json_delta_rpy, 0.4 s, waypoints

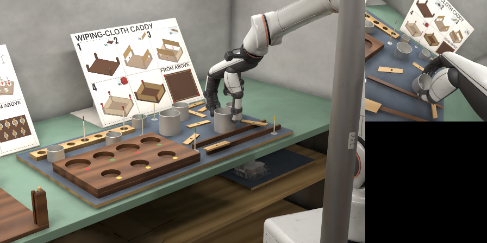R 553 123 867, 0 0 -100, 96 29 0, 54, tips 22 27 177, 34 102 179, 8 103 178, -14 57 94, -30 56 85. Base. Camera -908 773 1413, 89 -32 -34, -34 -94 -1

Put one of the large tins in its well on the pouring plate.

{"arm": {"position": {"x": 0.2, "y": 0.8, "z": 5.6}, "grip": 0.28, "thumb": {"thumb_x": 0.4, "thumb_y": 10.6, "thumb_z": -1.5}, "index": {"index_x": -1.0, "index_y": -6.0, "index_z": -1.5}, "middle": {"middle_x": 0.0, "middle_y": -4.0, "middle_z": -1.4}, "ring": {"ring_x": 0.0, "ring_y": 0.0, "ring_z": -4.2}, "little": {"little_x": 0.5, "little_y": 0.5, "little_z": -4.1}}}
